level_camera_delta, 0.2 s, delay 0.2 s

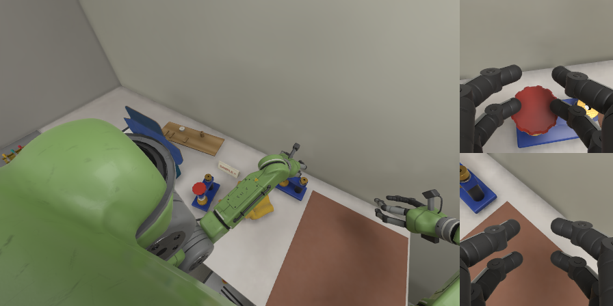R 514 578 242, -15 71 69, 98 0 21, 28, tips 18 -22 147, 18 22 146, -18 22 147, -18 -22 147. L 262 618 441, 53 64 56, 73 0 -69, 27, tips 18 22 146, 18 -22 147, -18 -23 146, -18 22 146. Base. Head 39 51. Camera 1647, 0 78 62, 100 0 0

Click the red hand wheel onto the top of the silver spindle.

R502502503500500500501t500500500i500500500m500500500r500500500 L497484499497500503501t500502500i500499500m500503501r500500501
